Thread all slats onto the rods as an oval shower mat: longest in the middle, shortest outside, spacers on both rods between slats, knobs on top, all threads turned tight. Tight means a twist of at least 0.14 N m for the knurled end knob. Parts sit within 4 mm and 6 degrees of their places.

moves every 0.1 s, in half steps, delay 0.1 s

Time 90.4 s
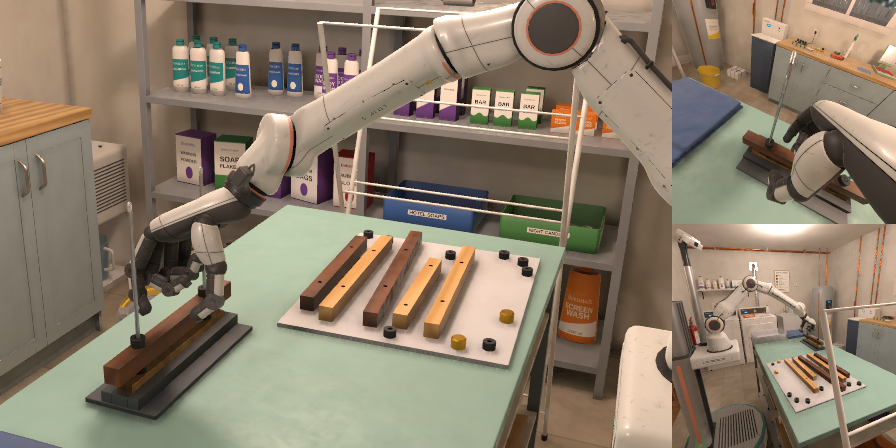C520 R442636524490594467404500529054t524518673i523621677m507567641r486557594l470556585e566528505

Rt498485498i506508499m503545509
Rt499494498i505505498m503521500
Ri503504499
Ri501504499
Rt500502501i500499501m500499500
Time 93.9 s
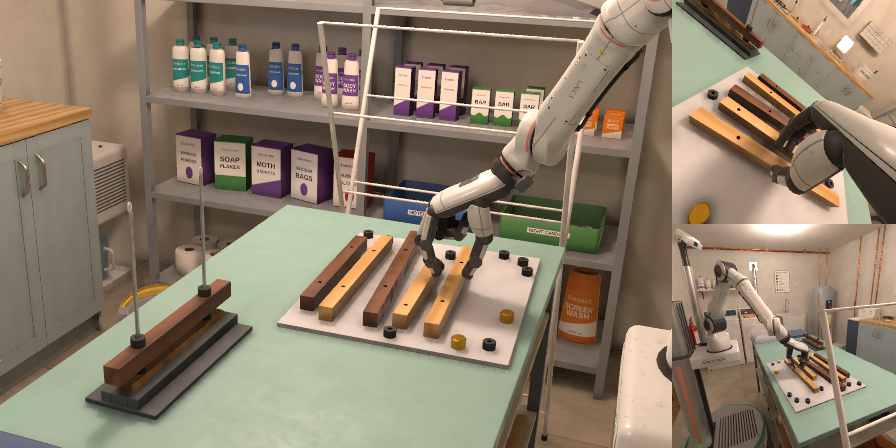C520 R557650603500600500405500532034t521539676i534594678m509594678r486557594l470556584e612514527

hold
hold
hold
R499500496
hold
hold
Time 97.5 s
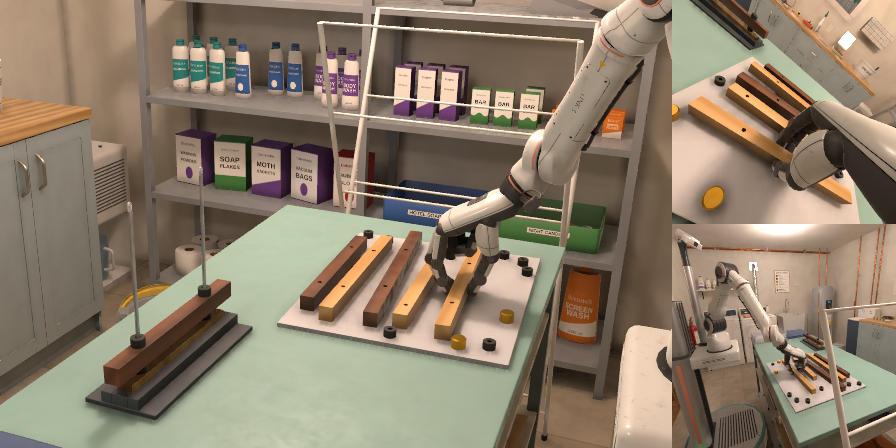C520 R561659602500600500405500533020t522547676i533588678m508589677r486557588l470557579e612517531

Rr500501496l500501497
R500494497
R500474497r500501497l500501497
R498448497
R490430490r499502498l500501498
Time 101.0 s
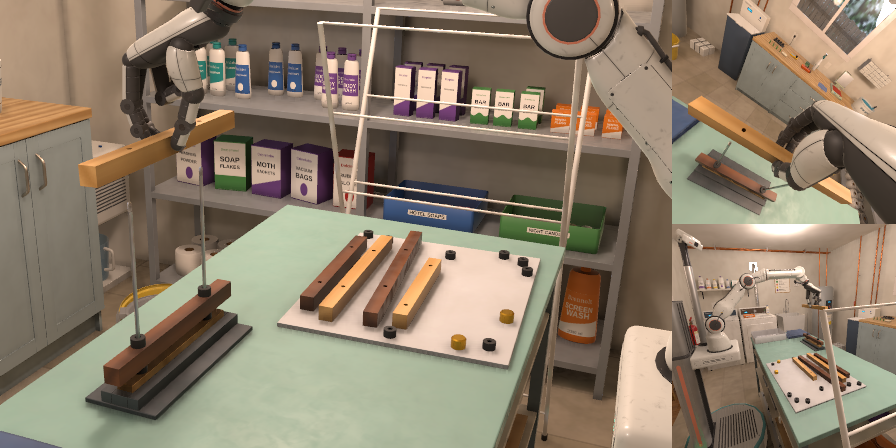C520 R438575540501600500407501538019t521547676i533588678m508589677r486561580l469559572e567525500

R496492498
hold
hold
hold
hold
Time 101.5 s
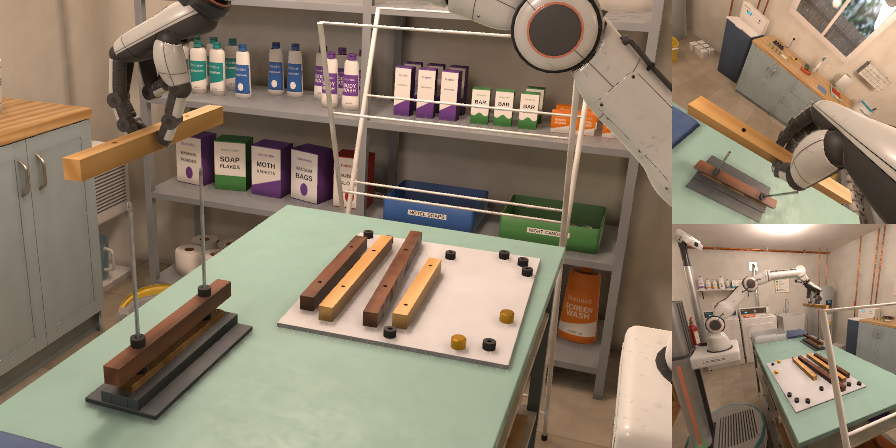C520 R434573540500600500407500538019t521547676i533588678m508589677r486561580l469559572e564528501

hold
R506496501
hold
R504496502
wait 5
R509510498501500502500
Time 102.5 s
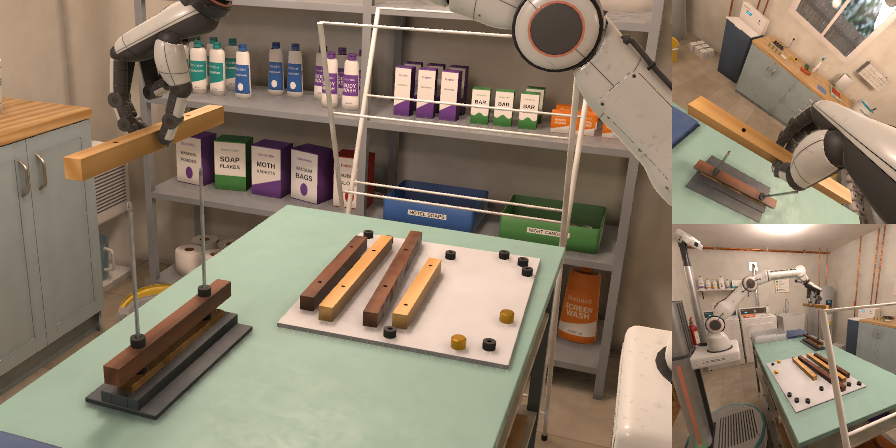C520 R435573540500600500407500538019t521547676i533588678m508589677r486561580l469559572e565528501

R515526496502502503500
R518534494504502505500
R518536494503502508500
R516530495502502506500
R515524496502502503500
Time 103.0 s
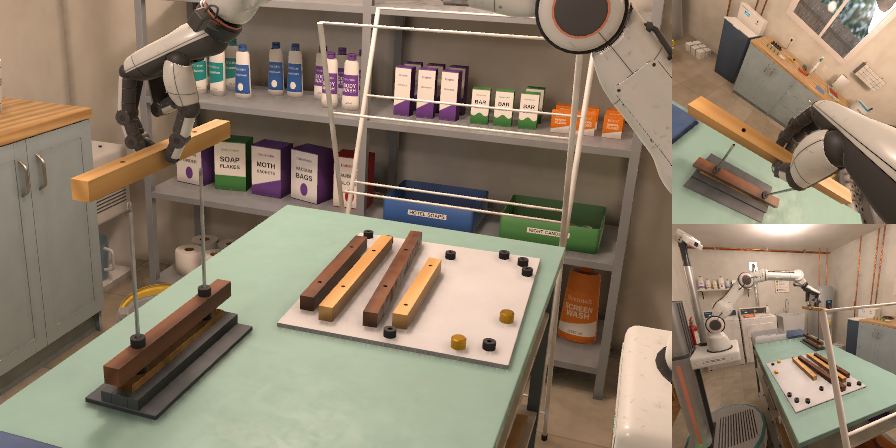C520 R437580539496600502408496539019t521547676i533588678m508589677r486561580l469559572e571521498

R509512498
R506502501501500502500
hold
R503496500
hold
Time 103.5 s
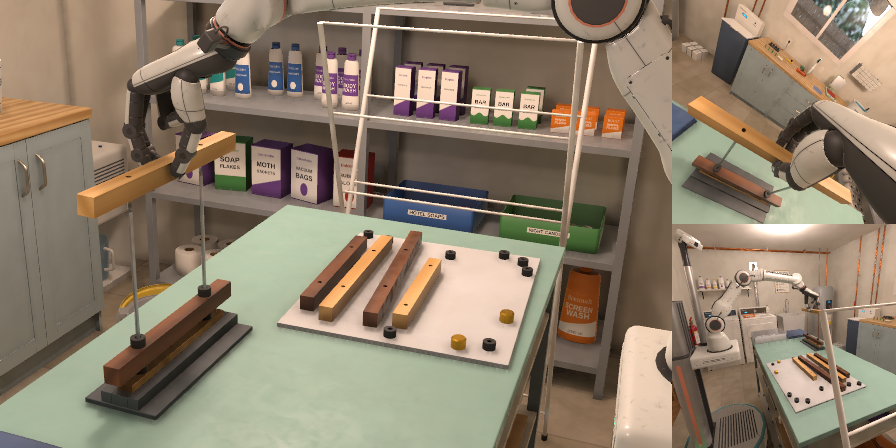C520 R439584538494600503408493539019t521547676i533588678m508589677r486561580l469559572e574519497

hold
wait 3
R506504501500500503500
R507512500501500504500
R506514498501500504500
R502510499
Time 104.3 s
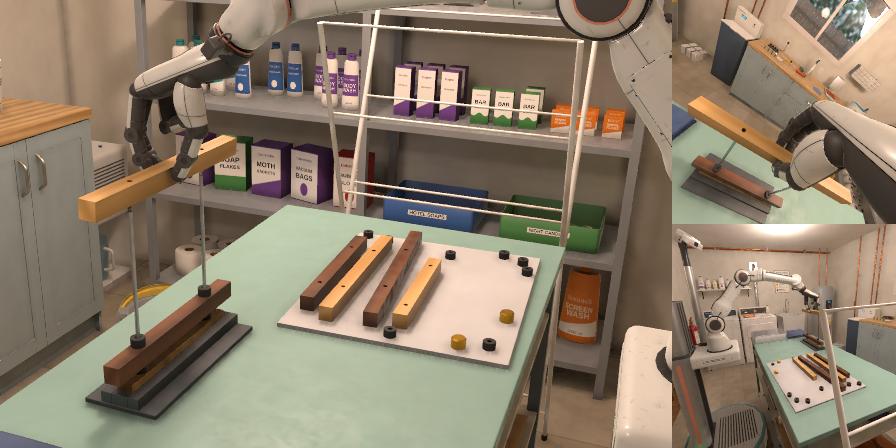C520 R439586538492600504408492539019t521547676i533588678m508589677r486561580l469559572e575518497

R503506500
hold
hold
R503496500
Rt503528490i498482494
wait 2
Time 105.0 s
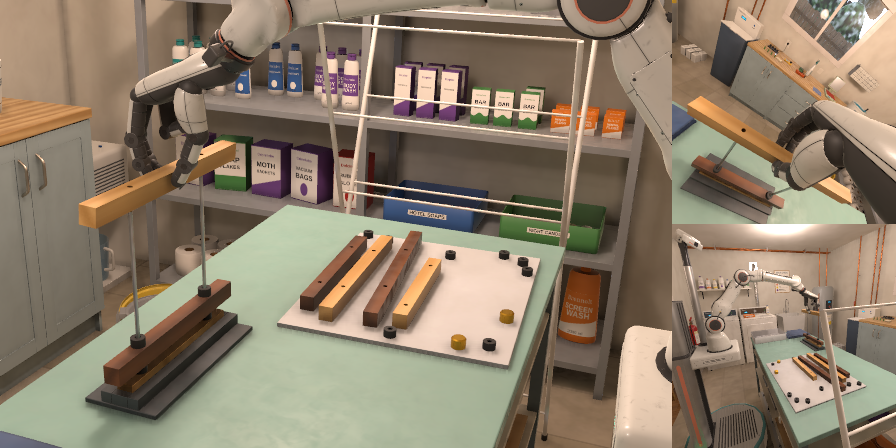C520 R439588538492600504408491539019t521547676i534588678m508589677r486561580l469559572e576518497

hold
R504502499
R508506497
R508508497
R504508499
R503508500
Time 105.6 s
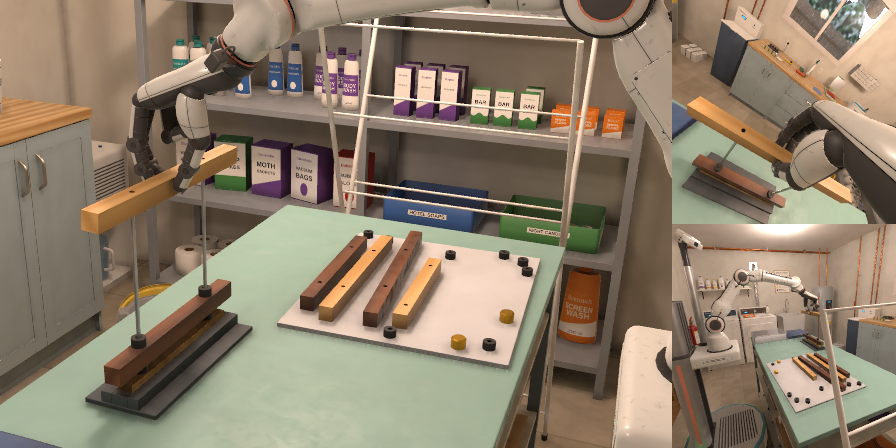C520 R440590538492600504408491539019t521547676i534588678m509589677r486561580l469559572e576517497

R503510500
hold
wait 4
R504502502
R505498504497500500500
hold
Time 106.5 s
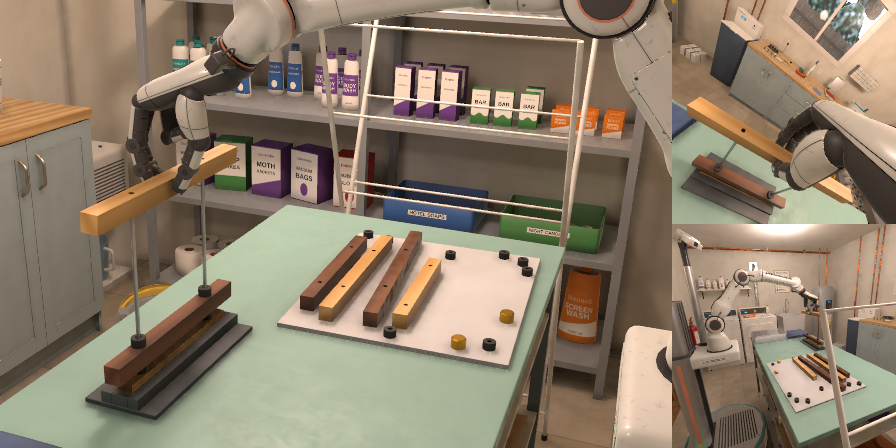C520 R440590538491600504408491539019t521547676i534588678m509589677r486561580l469559572e576517497

R504498502
R504502499
R503506500
R503504500
hold
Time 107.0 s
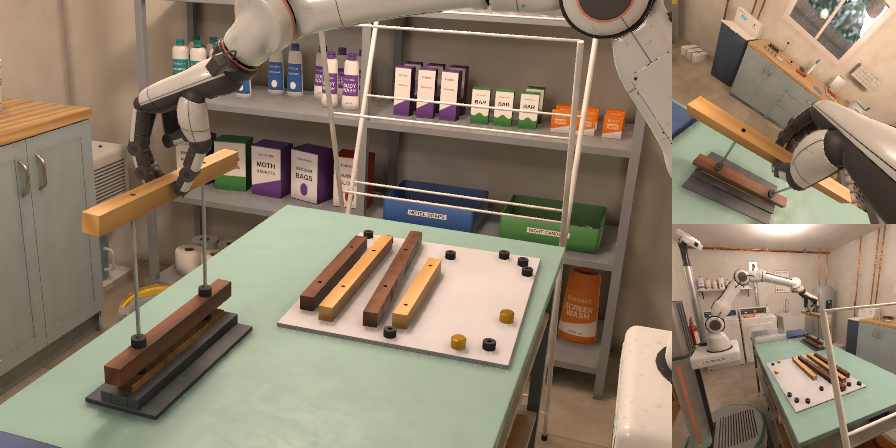C520 R440591538491600503408491539019t521547676i534588678m509589677r486561580l469559572e576517497

hold
hold
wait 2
R497510502500500493500
R492528503498500484500
R492552503
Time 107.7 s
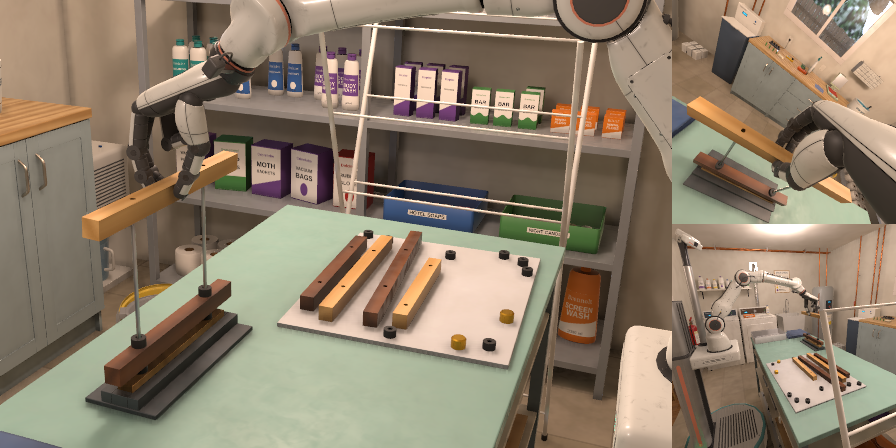C520 R440593538495600502408495539019t521547676i534588678m509589677r486561580l469559572e574519497

R498566501
R506572501500500500500
R504572499
R503574500
R503574500
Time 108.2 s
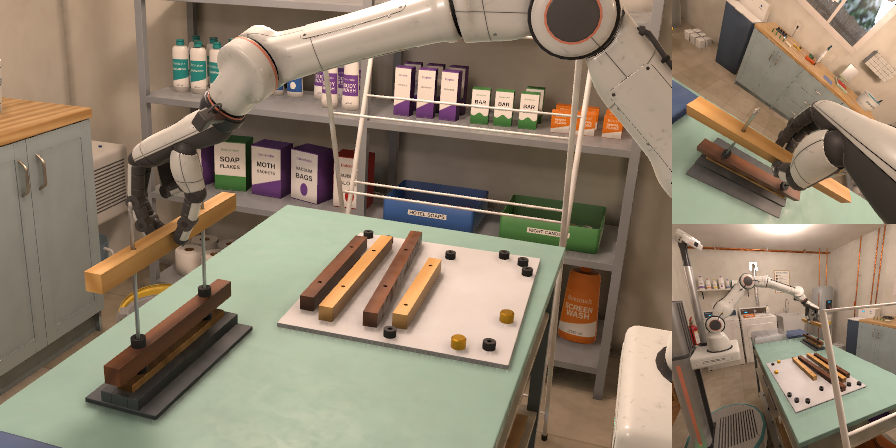C520 R439613539499600501408499539019t521547676i534588678m509589677r486561580l469559572e568524499

R503574500
R503570500
R503562500
R503552500
R503538500
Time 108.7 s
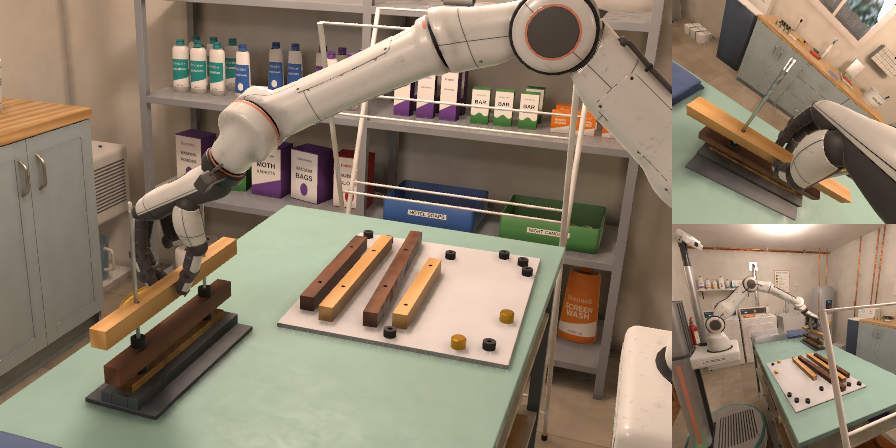C520 R439632539499600501408499539019t521547676i534588678m509589677r486561580l469559572e564529501

R503526500
R503512500
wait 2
Rt503521493i498486495m500490495
Rt501507498i499495499m500496499
Rt500499500i500501500m500501500
Rt500499500
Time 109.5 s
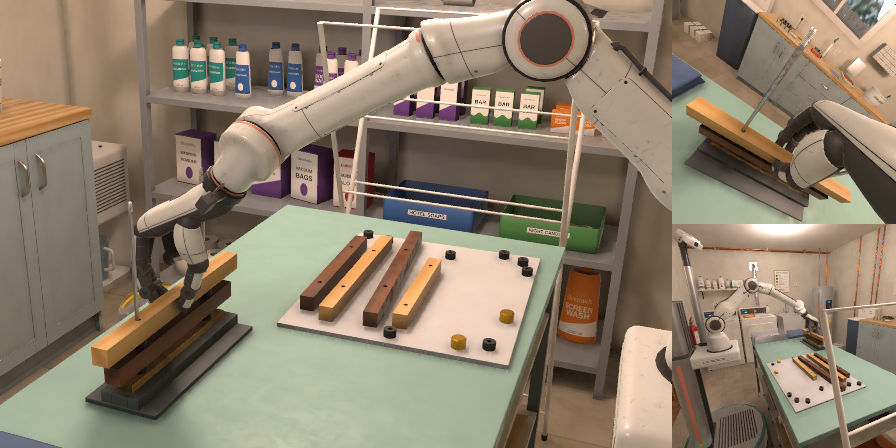C520 R439638539499600502408498539020t522546676i534588678m509589677r486561580l469559572e562531501

Rt500499500i500502500m500502500
R503496500t500499500i500502500m500502500
R503478500t500494500i500507500m500506500r500499502l500499502
R507456500t500492500m500507500r500500505
R526448491m500504501r500497508l501498507
R548452481r500499505l501498505
